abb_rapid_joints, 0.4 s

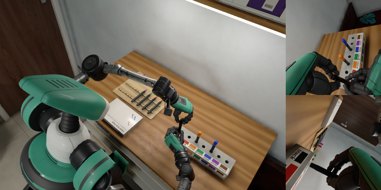R joints 141 114 -126 131 148 -36 -155, 497 -255 119, 94 28 -19, -29 96 2, 8, tips 15 34 124, 24 57 125, 6 57 125, -10 43 56, -22 41 51. L joints 135 -9 -88 69 94 -67 38, 500 -252 203, -2 0 -100, -71 70 1, 9, tips 15 -35 125, 24 -60 126, 6 -58 126, -10 -43 56, -22 -41 51. Torso joints 104. Base. Camera -3 -497 970, 48 46 -75, 71 -71 2
T_ROB_R: MoveAbsJ [141.0,114.1,-125.7,131.0,147.6,-35.7,-154.9], vmax, fine, tool0;
T_ROB_R: g_MoveTo 8.1;
T_ROB_R: Set_thumb [15.0,33.6,123.9];
T_ROB_R: Set_index [24.0,56.6,124.9];
T_ROB_R: Set_middle [6.1,56.9,125.1];
T_ROB_R: Set_ring [-10.3,43.0,56.0];
T_ROB_R: Set_little [-21.9,41.3,50.9];
T_ROB_L: MoveAbsJ [135.1,-9.0,-87.9,68.8,94.1,-67.2,38.5], vmax, fine, tool0;
T_ROB_L: g_MoveTo 9.4;
T_ROB_L: Set_thumb [15.3,-34.7,124.9];
T_ROB_L: Set_index [24.0,-59.9,125.8];
T_ROB_L: Set_middle [6.3,-58.4,125.5];
T_ROB_L: Set_ring [-10.4,-42.9,56.4];
T_ROB_L: Set_little [-22.0,-41.5,50.9];
Set_torso [104.4];
Set_base [0.0,0.0,0.0];

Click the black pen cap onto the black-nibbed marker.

T_ROB_R: g_MoveTo 0.0;
T_ROB_R: Set_thumb [16.8,48.5,119.0];
T_ROB_R: Set_index [22.1,49.0,122.5];
T_ROB_R: Set_middle [5.6,49.9,122.1];
T_ROB_R: Set_ring [-10.6,42.6,55.5];
T_ROB_R: Set_little [-21.5,41.3,50.8];
T_ROB_L: MoveAbsJ [136.4,-9.9,-85.8,65.7,95.3,-69.7,36.4], vmax, fine, tool0;
T_ROB_L: g_MoveTo 17.4;
T_ROB_L: Set_thumb [15.3,-29.7,124.9];
T_ROB_L: Set_index [24.0,-65.3,125.8];
T_ROB_L: Set_middle [6.3,-63.8,125.2];
T_ROB_L: Set_ring [-10.7,-42.4,56.2];
T_ROB_L: Set_little [-21.3,-40.7,51.6];
Set_base [0.0,-0.1,0.0];
